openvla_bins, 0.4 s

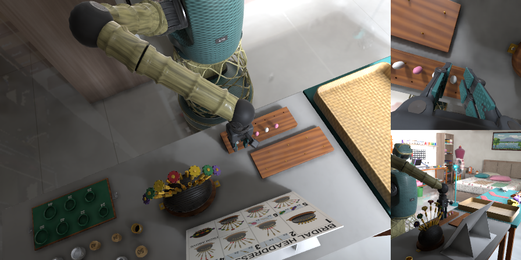R 165 48 986, 13 43 90, -93 37 -4, 30. Base. Camera 1001, -13 -42 -90

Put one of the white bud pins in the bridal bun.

130 133 138 128 128 128 68 128 128 128
